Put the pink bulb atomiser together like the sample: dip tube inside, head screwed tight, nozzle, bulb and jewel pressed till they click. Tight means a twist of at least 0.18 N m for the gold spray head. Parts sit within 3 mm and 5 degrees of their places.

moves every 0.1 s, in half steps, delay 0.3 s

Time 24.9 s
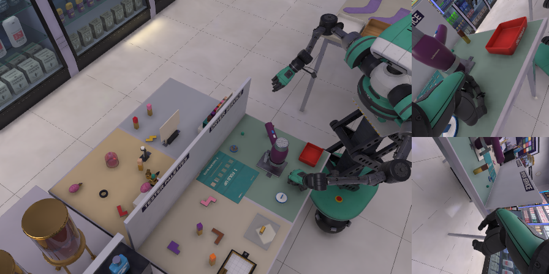C552 R601834604461588526445500417014t515526624i515567625m507543574r490540566l478540559e675787685 L611853463500600500542500409000t518465605i519443607m506456566r490460559l479460553e700806453

hold
hold
R485500479 L500496500m500499499r500499499
R471502458498498498500 L500488500
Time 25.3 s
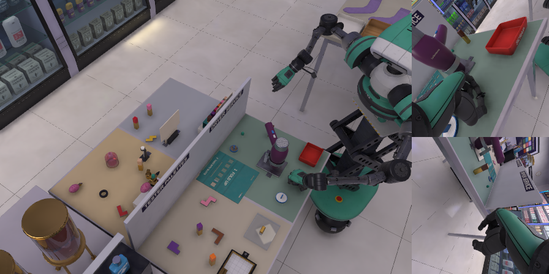C552 R601834604461588526445500417014t515526624i515567625m507543574r490540566l478540559e675787685 L611853463500600500542500409001t518465605i519443607m506456563r490459557l478459551e700806453

R454502439498496496500 L500482500
R445500426498496496500 L500478500
R443498416498496496500 L500476498
R443496416498496498500 L500478498
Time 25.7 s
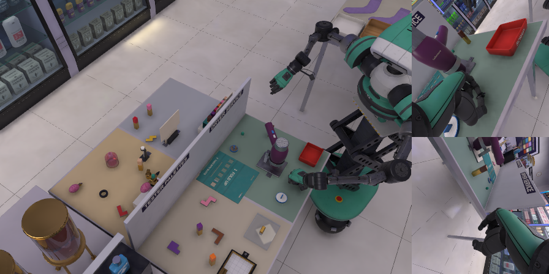C552 R593834594462589524446500416014t515526624i515567625m507543574r490540566l478540559e667801678 L612851463500600499542500409001t518465605i519443607m506455562r490458556l478459551e701806453

R443496416496496498500 L500482500
R443498418 L502486500
R441500418498498498500 L502492500
R441500418498496498500 L500496500
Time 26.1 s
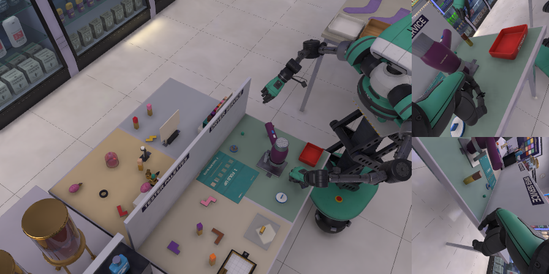C552 R581834575465591521449501414014t515526624i515567625m507543574r490540566l478540559e652814657 L611846463500600499542500409001t518465605i519443607m506455562r490458556l478459551e700804452

R441502420496496498500
R441506420
R441510420496496500500
R441514422496496498500
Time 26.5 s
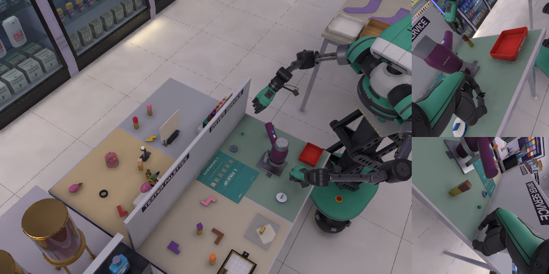C552 R570834559467592520451501413014t515526624i515567625m507543574r490540566l478540559e642815637 L611846463500600500542500409001t518465605i519443607m506455562r490458556l478459551e700804452

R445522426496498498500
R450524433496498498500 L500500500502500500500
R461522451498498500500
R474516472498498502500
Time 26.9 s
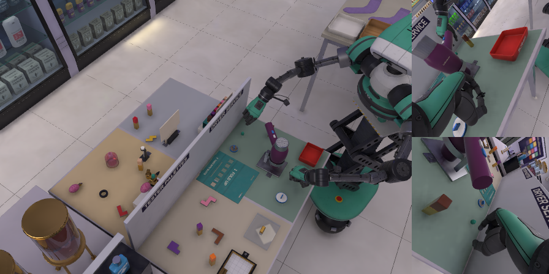C552 R558837541469594517453501412014t515526624i515567625m507543574r490540566l478540559e637810616 L611846463500600499542500409001t518465605i519443607m506455562r490458556l478459551e700804452

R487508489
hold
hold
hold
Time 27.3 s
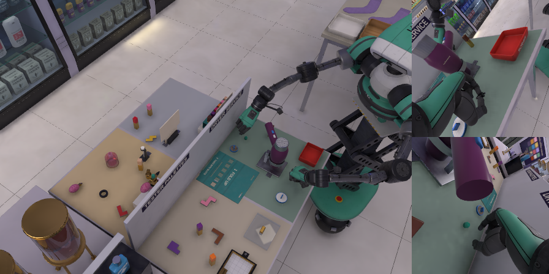C552 R552841533470594516455500411014t515526624i515567625m507543574r490540566l478540559e637806605 L611846463500600500542500409001t518465605i519443607m506455562r490458556l478459551e700804452

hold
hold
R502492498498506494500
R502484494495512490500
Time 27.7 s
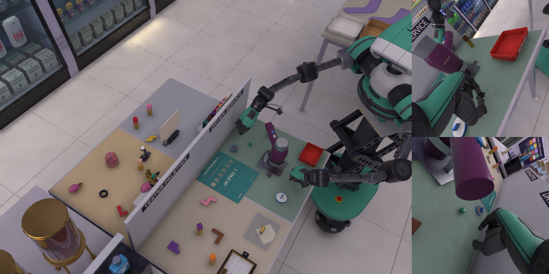C552 R552841534469594516454500411014t515526624i515567625m507543574r490540566l478540559e637806605 L611846463500600500542500409001t518465605i519443607m506455562r490458556l478459551e700804452

R505478488491518485500
R505480486487522483500
R507486486485524481500
R507492484485524481500
